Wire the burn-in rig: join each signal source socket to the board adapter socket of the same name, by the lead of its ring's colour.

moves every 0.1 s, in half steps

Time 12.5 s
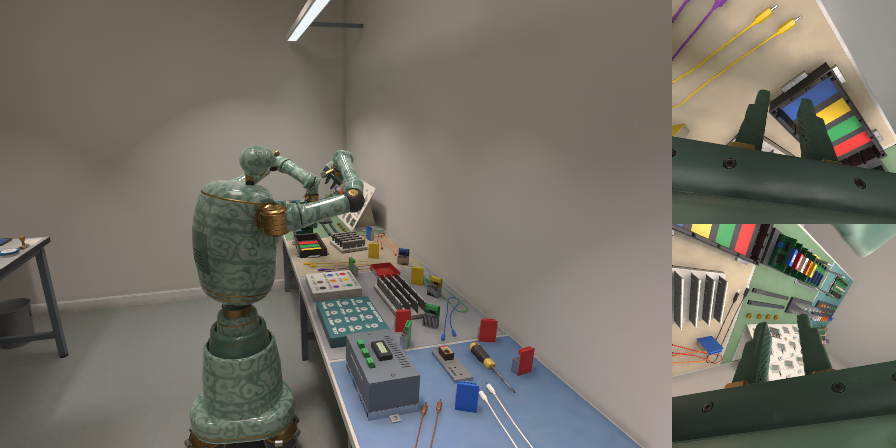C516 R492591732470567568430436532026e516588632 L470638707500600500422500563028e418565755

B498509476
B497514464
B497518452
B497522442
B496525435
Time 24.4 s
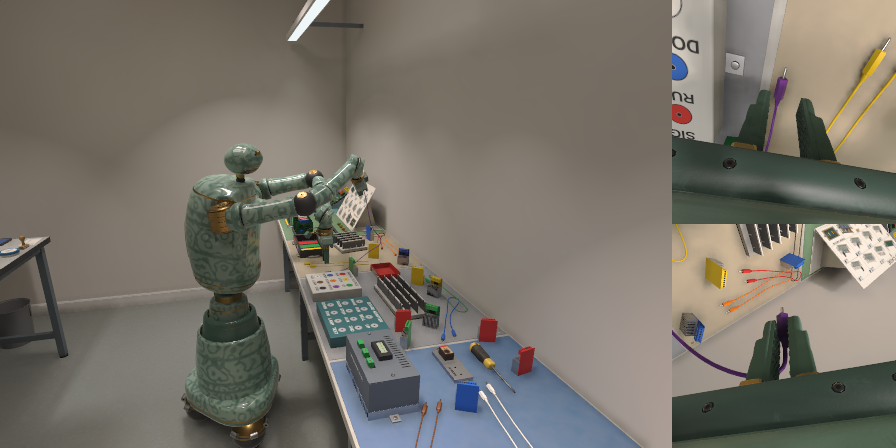C516 R527592693515567573464435567010e469586610 L486668669501600500477500597026e473584734

L493534497499500502500
L489568495499502502500
L491570496
L496550498
L498526499
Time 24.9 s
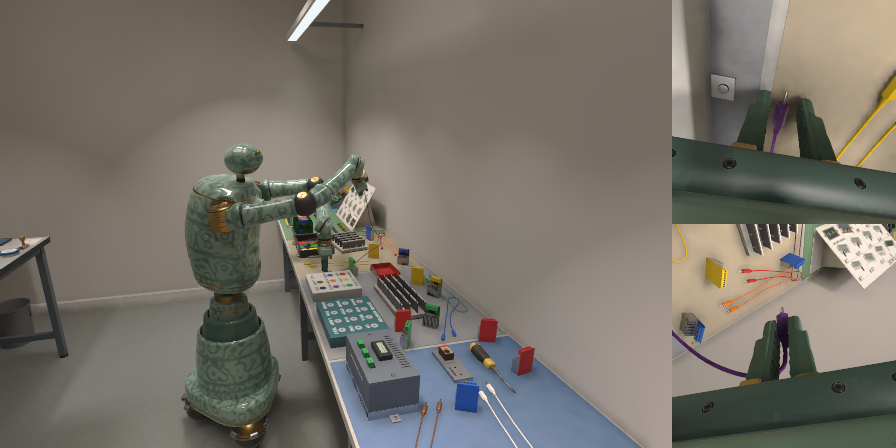C516 R527592693515567572464435567010e469586610 L485681668500600500478500598026e474593731

L498506499500500500474
hold
L499498502
hold
L500492500
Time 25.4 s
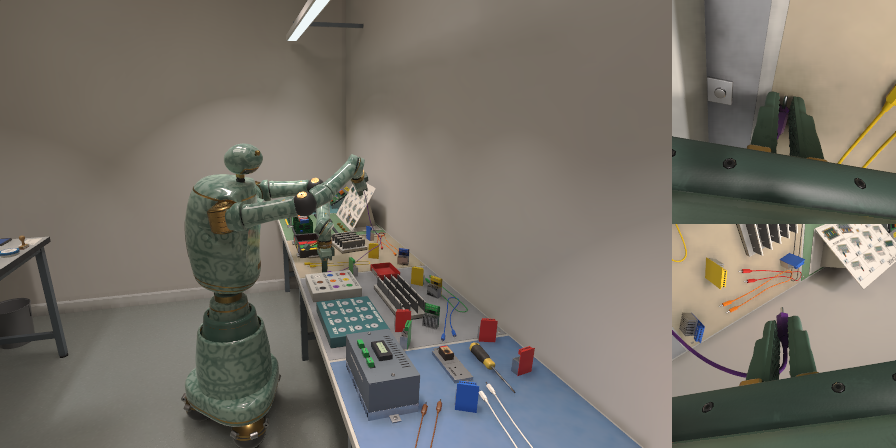C516 R527592693515567573464435567010e469586610 L485682668499600500478500598011e474594731

L500458500
L498418499496504498500
L497392497484526502500
L496382494472552505500
L496386489461568504500
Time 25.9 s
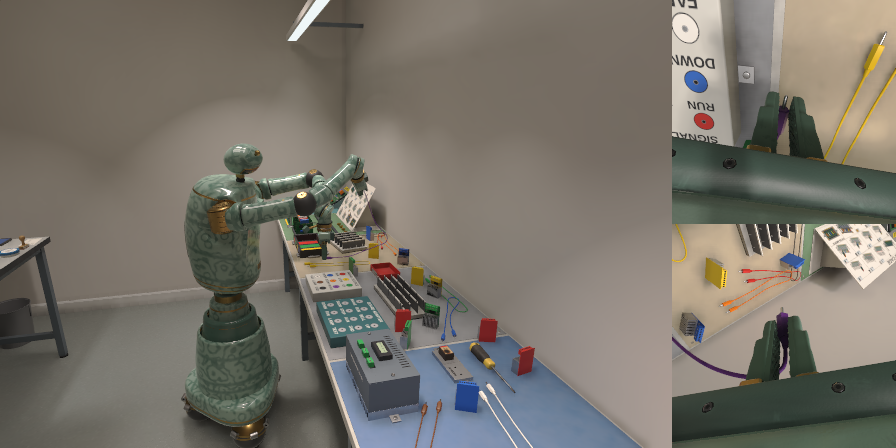C516 R527592693516567573464435567010e469586610 L485660667498599489497511599011e472584741

L497394488452576498500
L498400490449580490500
R499498493498500499500 L498402490448578483500
R497502453493504501500 L500402491444574477500
R494506407486506502500 L500400489442570472500
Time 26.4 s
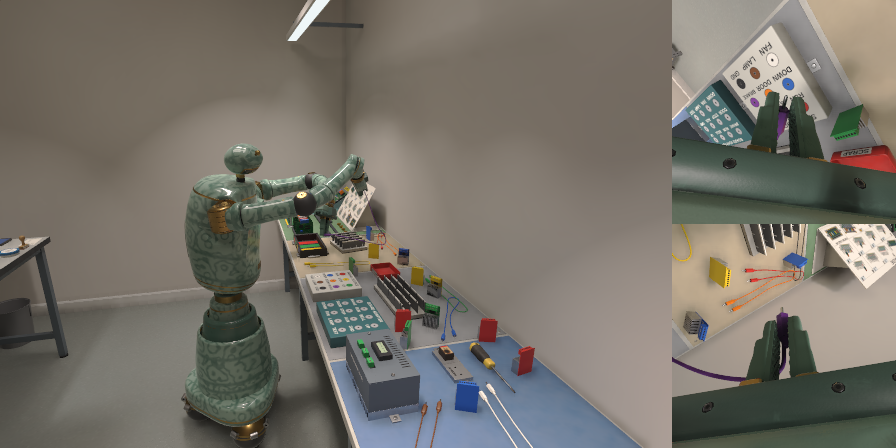C516 R527593690516569571465437569010e469586607 L484633664487586450563546562011e468592760

R492508376479510502500 L504394491443566466500
R492510362475512502500 L507392494444558464500
R490510362472514505500 L511408500454542470500
R490512357470516504500 L514432502468528479500
R490512357468518503500 L511464500483514488500
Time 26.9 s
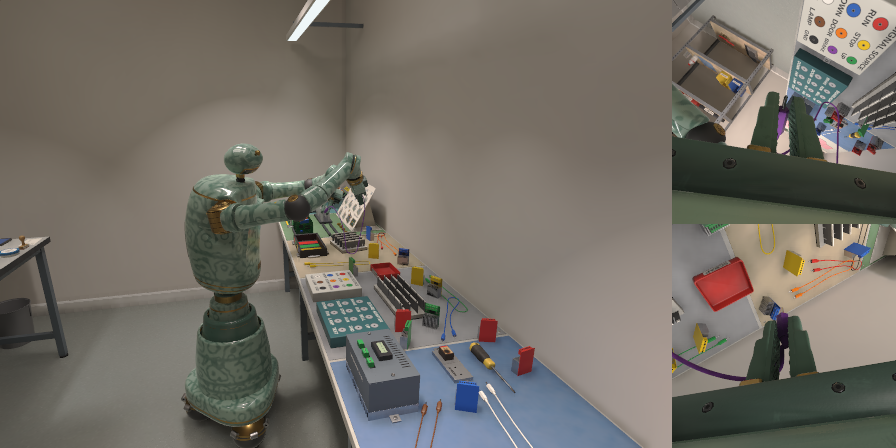C516 R525595654523583552475454585010e464583584 L487608664479563425592538506011e467600764

R491510355466518502500
R491508355466518502500
R492508356466518502500
R492508358469518501500
R490508357470518499500
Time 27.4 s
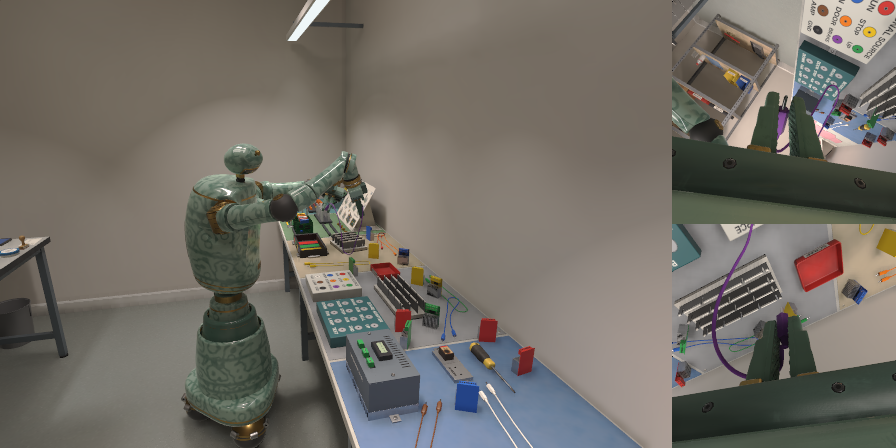C516 R524598615528594521491480598010e455579567 L488606664479561424593536504011e467601764

R489506359471516500500
R491504364476514500500
R492504391483510499500
R494504421487508499500
R497500459
